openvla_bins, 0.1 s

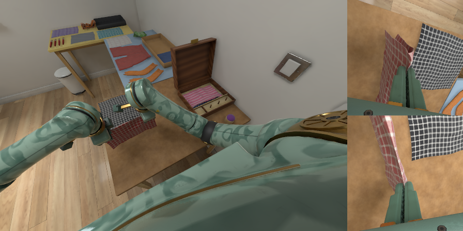R -133 -5 535, -19 28 94, -49 -86 15, 2. L -275 68 485, -19 27 94, -49 -86 15, 2. Base. Camera 619, 0 -57 -82

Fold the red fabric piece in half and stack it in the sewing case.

130 118 129 132 125 127 0 130 119 128 132 125 127 0 128 128 128
